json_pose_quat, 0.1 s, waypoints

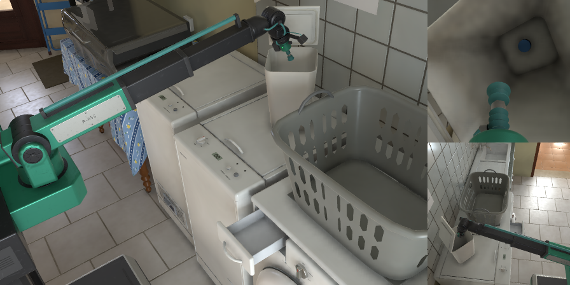R 1000 -124 1148, 38 -5 -92, -80 -51 -30, 40. Camera 5 -1280 1949, 38 70 -61, 84 -54 -10
{"arm": {"position": [1.000, -0.124, 1.148], "rotation": [0.075, -0.850, 0.489, -0.181], "gripper": 0.040}}

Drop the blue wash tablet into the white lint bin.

{"arm": {"position": [0.966, -0.135, 1.223], "rotation": [0.076, -0.849, 0.490, -0.183]}}
